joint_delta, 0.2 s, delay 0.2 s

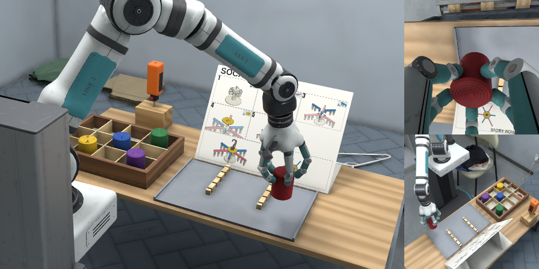R joints 46 24 102 0 44 -77, 464 -413 494, 13 -13 -98, 85 52 4, 49, tips 0 -32 146, 31 -10 147, 19 26 146, -19 27 147, -32 -10 147. Torso joints 600. Camera -841 -644 1257, 84 29 -46, 35 -93 6

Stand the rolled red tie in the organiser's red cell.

R468452568499433501485t500508497i487503494m492490495r508489495l513504495
